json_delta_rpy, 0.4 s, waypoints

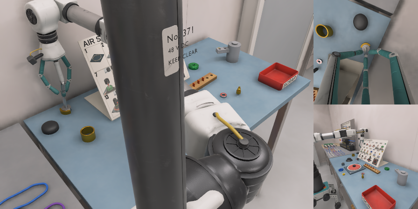R 766 -184 91, 0 0 -100, 98 -17 0, 21, tips 0 -17 199, 15 9 199, -14 8 199. Base. Camera -113 110 705, 60 -51 -62, -65 -76 -1

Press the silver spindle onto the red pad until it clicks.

{"arm": {"position": {"x": 0.5, "y": 0.0, "z": -43.3}, "rotation": {"roll": 0.0, "pitch": -0.1, "yaw": 0.0}, "grip": 0.08, "thumb": {"thumb_x": 0.0, "thumb_y": 4.0, "thumb_z": 0.0}, "index": {"index_x": -3.0, "index_y": -2.0, "index_z": 0.0}, "middle": {"middle_x": 4.0, "middle_y": -2.0, "middle_z": 0.0}}, "base": {"forward": 0.0, "left": -0.4, "turn_left": 0.0}}
